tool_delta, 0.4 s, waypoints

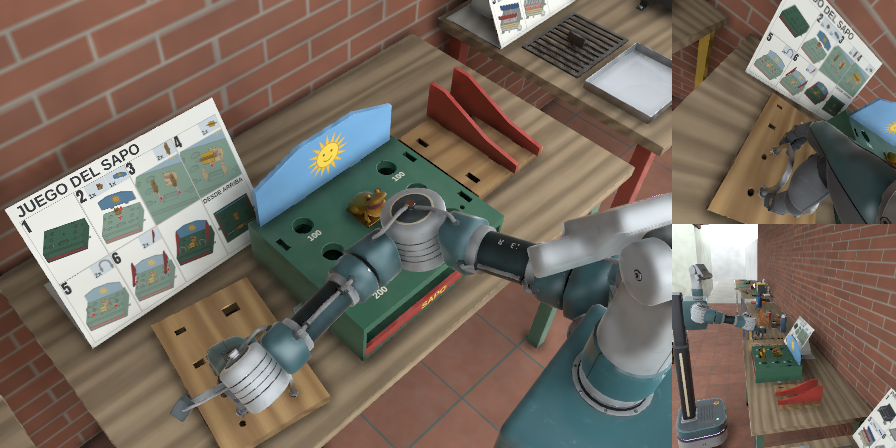R -179 1061 541, 1 100 0, -47 0 88, 63, tips 14 7 125, 24 88 125, 6 81 125, -10 41 57, -22 42 52. Base. Camera 1152, -1 77 64, 100 1 0

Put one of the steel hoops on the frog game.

R460511439500500474485t502511500i498490500m500500500r499501499l501499500
